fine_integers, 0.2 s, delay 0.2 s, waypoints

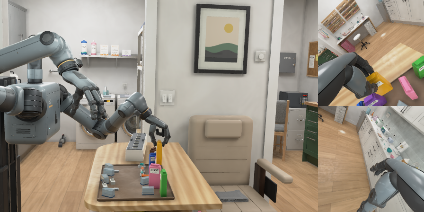R 349 -453 1260, 0 1 -100, 83 -56 0, 96, tips 17 -13 122, 29 106 123, 6 107 125, -18 107 121. L 605 10 1054, 4 -1 -100, -100 -3 -4, 18, tips 16 -29 123, 25 -63 125, 6 -64 124, -13 -40 62. Base. Camera 520 -1507 1424, 5 99 -13, 100 -5 3
34913,-45341,126028,-27641,-14785,-77,9600,1685,-1272,12193,2906,10598,12349,560,10701,12461,-1797,10680,12108,60522,1030,105433,-22367,21782,-586,1822,1591,-2910,12322,2500,-6346,12451,560,-6418,12404,-1321,-4021,6158,0,0,0

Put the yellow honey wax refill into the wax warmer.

34841,-45322,126003,-27643,-14784,-78,9600,1682,-1267,12194,2905,10594,12350,560,10698,12462,-1797,10676,12109,59908,9069,112433,-22430,21663,-422,392,1992,-5410,11419,2398,-5035,11986,560,-5307,11929,-1323,-4121,5775,-47,0,4
